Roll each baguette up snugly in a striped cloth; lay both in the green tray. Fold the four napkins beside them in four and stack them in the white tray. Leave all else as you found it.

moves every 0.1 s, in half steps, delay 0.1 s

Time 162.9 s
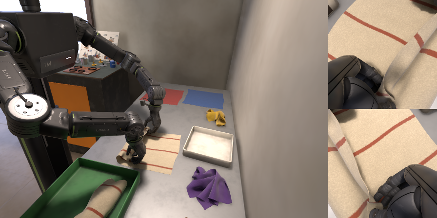C528 R468635397441579516581558514021t513524605i519556606m503557606r489556603l475559592e411563355 L481635444440579516437442551022t513478604i518443606m503443606r488443603l476440593e453566511

Rm500503499l501503500 Ll501497499
Lr500498500
Ri500499500r500501500l501501500
hold
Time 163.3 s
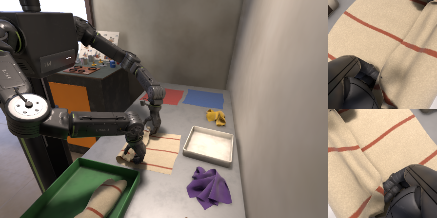C528 R468635397441579516581558514033t513516605i518562605m503562605r490562602l476563592e411563355 L481635444440579516437442551033t513483604i518438605m503438605r490438602l477436591e453566511

hold
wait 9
R498496499 L499494502
R499490497499498497500 L501490503499502497500
R500482493499498495500 L503484506498502496500
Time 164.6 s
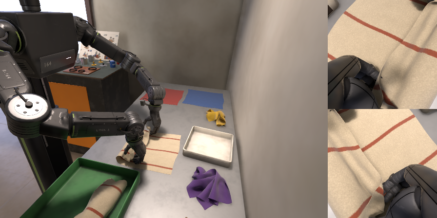C528 R468635397441579516581558514033t513516605i518561605m503562605r490562602l477564592e411563355 L481635444440579516437442551033t513484604i518438605m503438605r489438602l477436591e453566511

R499476490500498493500 L506478510497502494500
R500470488499498490500 L508470514493504491500
R500466488498498487500 L510464515493506489500
R496464495497500482500 L508464518491508488500
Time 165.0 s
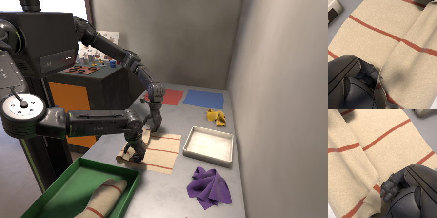C528 R469632395444581515583555514033t513516605i518561605m503562605r490562602l477564592e410562352 L482632446443581515436445553033t513484604i518438605m503438605r489438602l477436591e453565514

R492466502494504478500 L506466522491512488500
R486468515491510476500 L504470528489516487500
R483472525488512472500 L502472529488518486500
R479474532488514470500 L501474531486520485500
